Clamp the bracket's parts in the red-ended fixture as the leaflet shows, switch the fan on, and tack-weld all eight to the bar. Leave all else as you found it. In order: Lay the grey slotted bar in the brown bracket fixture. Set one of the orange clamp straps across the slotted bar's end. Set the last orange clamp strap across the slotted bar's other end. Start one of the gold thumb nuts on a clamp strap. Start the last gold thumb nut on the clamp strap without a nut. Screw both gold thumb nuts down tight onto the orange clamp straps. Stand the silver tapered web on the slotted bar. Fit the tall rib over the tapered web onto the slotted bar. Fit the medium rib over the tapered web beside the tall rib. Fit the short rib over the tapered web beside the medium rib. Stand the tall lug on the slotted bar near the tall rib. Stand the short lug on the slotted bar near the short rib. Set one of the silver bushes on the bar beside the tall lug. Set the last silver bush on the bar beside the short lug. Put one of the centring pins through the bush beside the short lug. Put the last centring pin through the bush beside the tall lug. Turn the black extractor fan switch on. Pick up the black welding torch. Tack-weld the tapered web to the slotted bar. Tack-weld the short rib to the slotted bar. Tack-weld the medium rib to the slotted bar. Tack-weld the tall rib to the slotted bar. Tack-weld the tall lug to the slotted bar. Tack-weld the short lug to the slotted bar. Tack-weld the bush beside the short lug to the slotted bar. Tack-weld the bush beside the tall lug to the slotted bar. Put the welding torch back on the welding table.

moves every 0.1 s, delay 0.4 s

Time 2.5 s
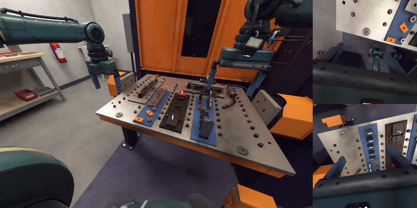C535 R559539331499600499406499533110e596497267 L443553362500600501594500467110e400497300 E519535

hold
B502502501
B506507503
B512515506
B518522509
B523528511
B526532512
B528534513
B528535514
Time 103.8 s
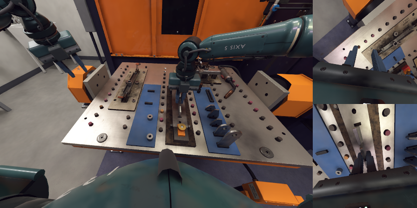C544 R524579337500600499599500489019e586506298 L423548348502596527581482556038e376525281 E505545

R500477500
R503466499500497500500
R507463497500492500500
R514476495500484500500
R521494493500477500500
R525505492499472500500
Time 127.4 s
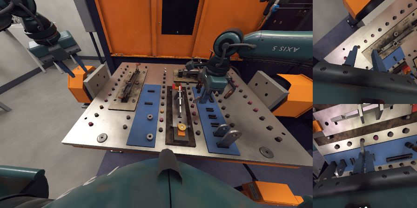C544 R542571331500600499510501599005e603511290 L423548348502596527581482556038e376525281 E505545

hold
hold
hold
R500502500
R500504499
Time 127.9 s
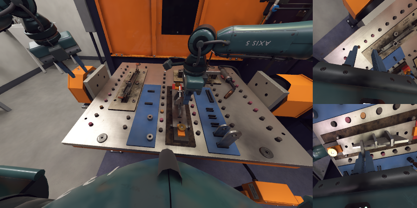C544 R527570328499600499510501599005e595510295 L423549348502596527581482556038e376525281 E505545

R500505499
R500505500
R500505500
R500505500
R500505500
R500505500
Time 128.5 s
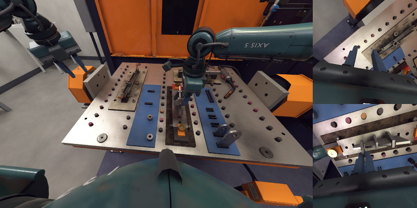C544 R527572328499600499510501599005e595511296 L423549348502596527581482556038e376525281 E505545

R500505500
R500505500
R500505500
R500506500
R500506500
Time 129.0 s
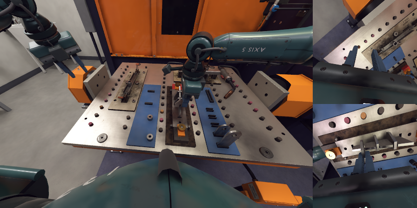C544 R527575328499600499510501599005e595512296 L423549348502596527581482556038e376525281 E505545

R500505500
R500505499
R500505499
R500505500
R500505500
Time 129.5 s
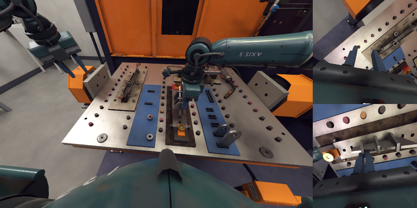C544 R527578328499600499510501599005e595513297 L423549348502596527581482556038e376525281 E505545

R500505500
R500505500
R500504500
R500503500
hold
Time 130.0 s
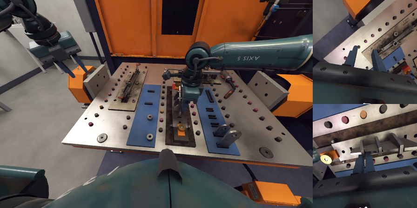C544 R527580328499600499510501599005e595515297 L423549348502596527581482556038e376525281 E505545

R500500500
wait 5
R500500500500500500514
hold
hold
hold
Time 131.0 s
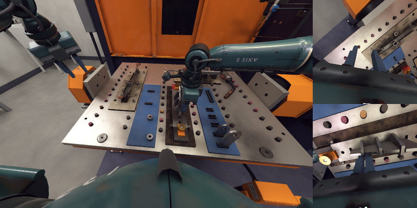C544 R527581328499600499510501599006e595515297 L423549348502596527581482556038e376525281 E505545

R500498500
R500488500
R500476500
R501464499
R504458494
R514466483
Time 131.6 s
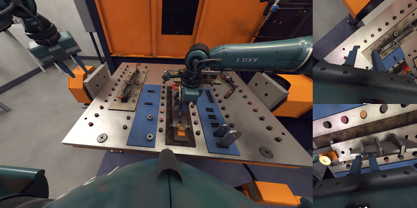C544 R527580328499600499510501599019e595514297 L423549348502596527581482556038e376525281 E505545

R524480471
R531492464
R532497462e534499468
R532500462e534503466
R532500461
